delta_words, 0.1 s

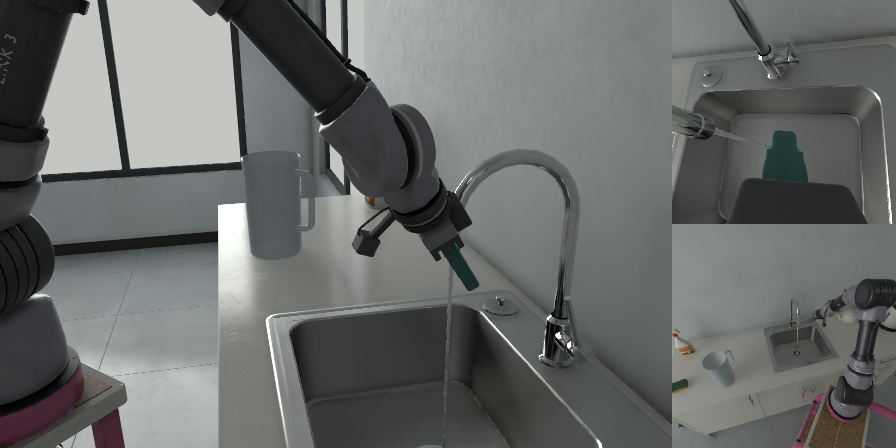R 169 327 709, 48 80 36, 18 31 -93, 0. Camera 539, -1 33 95, 100 2 0

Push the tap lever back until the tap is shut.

R right 40 down 27 away 17 tipaway 0 open 1
